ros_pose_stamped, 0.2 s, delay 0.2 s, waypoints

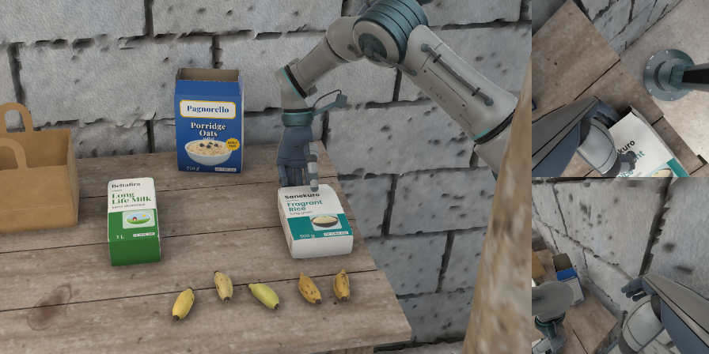R 510 -19 1078, 7 52 -85, 95 -29 -10, 93, tips 15 -10 122, 21 103 119, 4 105 123, -13 105 119, -28 101 98. L 466 205 844, -67 55 -50, -38 31 87, 44, tips 15 -18 122, 21 -77 123, 4 -77 123, -13 -78 120, -28 -77 107. Camera -169 1142 1646, 52 -64 -56, -77 -64 2
right_pose: {position: {x: 0.5099, y: -0.0186, z: 1.0782}, orientation: {x: -0.781, y: -0.562, z: -0.187, w: 0.199}}
right_gripper: {position: 0.0931}
right_thumb: {thumb_x: 0.0148, thumb_y: -0.0097, thumb_z: 0.1220}
right_index: {index_x: 0.0213, index_y: 0.1034, index_z: 0.1191}
right_middle: {middle_x: 0.0039, middle_y: 0.1051, middle_z: 0.1229}
right_ring: {ring_x: -0.0126, ring_y: 0.1054, ring_z: 0.1195}
right_little: {little_x: -0.0284, little_y: 0.1015, little_z: 0.0984}
left_pose: {position: {x: 0.4657, y: 0.2052, z: 0.8435}, orientation: {x: 0.369, y: -0.782, z: -0.454, w: 0.213}}
left_gripper: {position: 0.0444}
left_thumb: {thumb_x: 0.0153, thumb_y: -0.0178, thumb_z: 0.1221}
left_index: {index_x: 0.0214, index_y: -0.0774, index_z: 0.1226}
left_middle: {middle_x: 0.0040, middle_y: -0.0770, middle_z: 0.1228}
left_ring: {ring_x: -0.0125, ring_y: -0.0779, ring_z: 0.1195}
left_little: {little_x: -0.0276, little_y: -0.0768, little_z: 0.1071}

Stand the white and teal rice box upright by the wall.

right_pose: {position: {x: 0.5099, y: -0.0185, z: 1.0781}, orientation: {x: -0.781, y: -0.562, z: -0.187, w: 0.199}}
left_pose: {position: {x: 0.4657, y: 0.2051, z: 0.8435}, orientation: {x: 0.369, y: -0.782, z: -0.455, w: 0.213}}
left_gripper: {position: 0.0311}
left_thumb: {thumb_x: 0.0154, thumb_y: -0.0245, thumb_z: 0.1215}
left_index: {index_x: 0.0214, index_y: -0.0706, index_z: 0.1226}
left_middle: {middle_x: 0.0040, middle_y: -0.0681, middle_z: 0.1227}
left_ring: {ring_x: -0.0125, ring_y: -0.0690, ring_z: 0.1195}
left_little: {little_x: -0.0275, little_y: -0.0621, little_z: 0.1078}
